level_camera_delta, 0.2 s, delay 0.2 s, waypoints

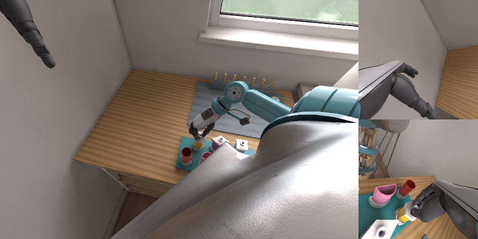R 86 545 320, 0 100 -2, -96 -1 -27, 6, tips 15 35 123, 21 57 125, 4 56 124. L -265 160 288, 0 100 0, 64 0 -77, 96, tips 15 12 123, 21 -106 124, 4 -106 125. Base. Head -40 54. Camera 659, 0 81 59, 100 0 0

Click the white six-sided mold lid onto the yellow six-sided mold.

R501500500500499500506t500498500i500504500m500503500 L500500501 B500501500 E501499
